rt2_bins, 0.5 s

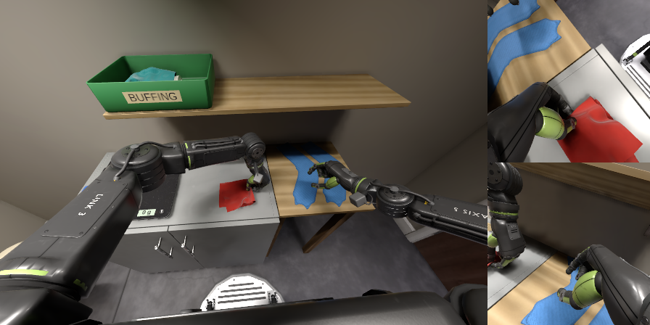R 425 -282 909, 35 43 -83, 90 10 43, 17, tips 15 25 124, 15 69 125, 6 43 74, -10 40 66, -21 39 60. L 455 -63 823, 0 48 -88, -3 88 48, 0, tips 16 -41 123, 17 -56 124, 7 -45 63, -11 -43 56, -22 -42 51. Base. Camera 101 -9 1380, 67 -5 -74, -8 -100 0

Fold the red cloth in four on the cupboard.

0 128 129 128 128 128 128 210 128 128 128 128 128 128 128 128 128 128 128 128 128 128 128 127 127 128 128 128 125 255 128 128 128 128 128 128 128 128 128 128 128 128 128 128 128 128 128 128
